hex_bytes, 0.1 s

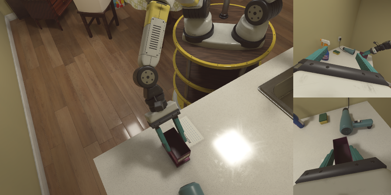R 26 690 271, 34 71 -61, -88 0 -48, 56. L 533 516 454, -55 7 -83, -83 4 56, 110. Camera 785, -9 82 57, 99 11 0

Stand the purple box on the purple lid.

7E6801825800800800807800800800800800800000
